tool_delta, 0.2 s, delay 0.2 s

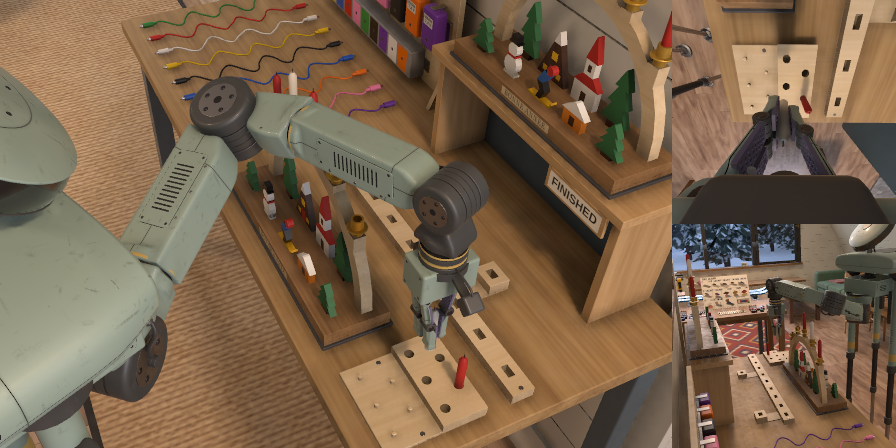R 141 850 681, 0 100 0, 90 0 43, 11. Base. Camera 1004, 0 69 72, 100 -1 0

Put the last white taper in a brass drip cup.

R579493430501501500489 B500500500
